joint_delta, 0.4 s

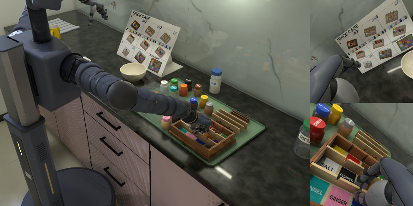R joints 53 116 -86 110 80 -16 21, 343 -598 45, 7 -1 -100, 96 -25 7, 5, tips 15 36 125, 23 55 126, 6 57 125, -10 43 56, -22 42 51. L joints 106 44 -69 116 79 -102 69, 479 149 333, 0 0 -100, -100 0 0, 96, tips 15 12 123, 21 -106 124, 4 -106 125, -13 -107 122, -28 -104 102. Torso joints 633. Base. Camera -621 -1148 960, 63 52 -57, 64 -77 0

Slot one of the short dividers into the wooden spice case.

R515519529508559461449507t500497500i500505500m500503500r500497507l501497506 B500500500
